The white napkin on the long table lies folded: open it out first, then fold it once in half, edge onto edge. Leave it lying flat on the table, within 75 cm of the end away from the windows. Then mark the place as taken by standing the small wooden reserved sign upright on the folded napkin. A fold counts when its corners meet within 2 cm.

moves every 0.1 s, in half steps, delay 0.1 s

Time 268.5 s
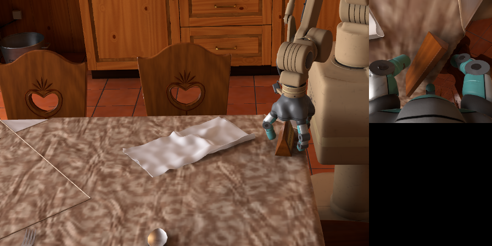C528 R563697599500600500598500478084t500448619i545526620m455526619e602571656

R500504500
hold
Rt500502500i499499500m501499500
Rt500505500i496498500m504498500
hold
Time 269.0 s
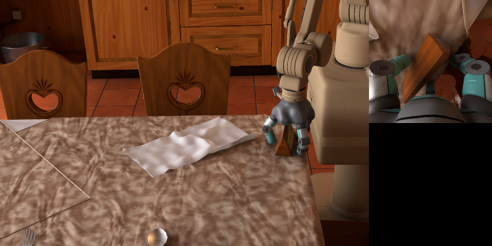C528 R563698599500600500598500478083t500449619i545526620m455526619e601571655

Rt500505500i496498500m504498500
Rt500505500i496498500m504498500
Rt500505500i496498500m504498500
Rt500505500i496497500m504498500
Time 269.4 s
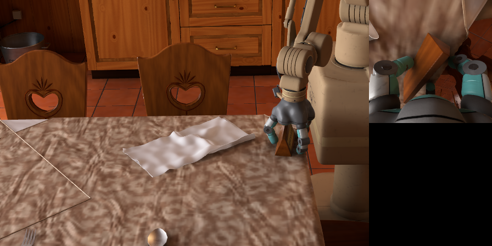C528 R563698599500600500598500478072t500455619i541523620m459524619e602571655

Rt500505500i496497500m504498500
Rt500505500i496497500m504498500
Rt500505500i496497500m504498500
Rt500505500i496497500m504498500
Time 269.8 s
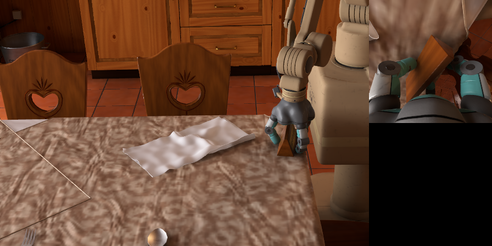C528 R563698599500600500598500478061t500461620i536521620m463521619e601571655

Rt500505500i496497500m504498500
Rt500505500i496497500m504498500
Rt500499500i495497500m504498500
Rm504498500
Ri494497499m505497500
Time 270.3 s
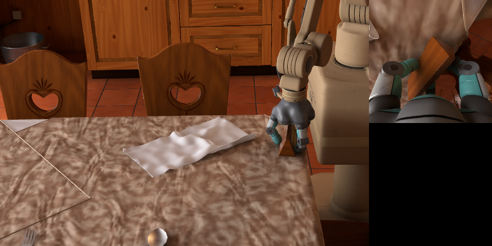C528 R563698599500600501598500478055t500464620i533519620m466520620e602571655

Ri494497499m505497500
Ri494497500m505497500
Ri495497499m505497499
Ri494497499m506497499
